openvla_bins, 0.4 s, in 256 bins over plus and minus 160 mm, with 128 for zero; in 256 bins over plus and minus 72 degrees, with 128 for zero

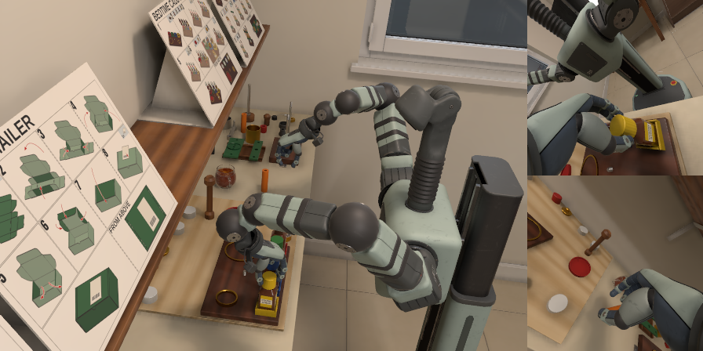R 71 -37 1648, -6 86 50, -96 -18 20, 15, tips 13 20 104, 13 58 105, 5 37 62, -8 34 55. L 15 242 1286, -5 85 52, -87 21 -44, 29, tips 13 -16 105, 21 -58 105, 5 -57 105, -9 -36 47. Base. Camera 977, 6 -86 -51

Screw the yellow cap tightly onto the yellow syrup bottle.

128 128 128 128 128 128 48 128 128 128 128 128 128 128 128 128 128 128 128 128 128 128 128 129 128 128 128 134 128 128 122 128 128 122 128 128 128 129 128 128 128
